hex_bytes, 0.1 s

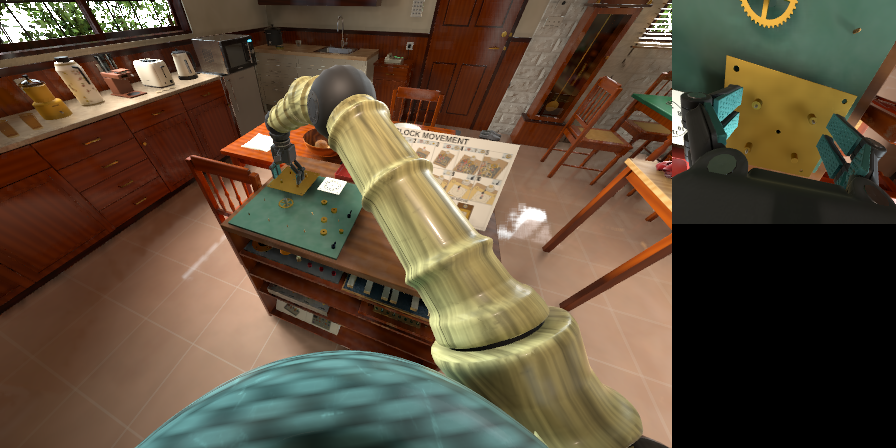R -200 542 806, 1 100 2, -92 1 38, 102. Base. Camera 606, 0 71 70, 100 0 0

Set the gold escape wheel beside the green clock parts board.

81175F78580380485C15D800800800
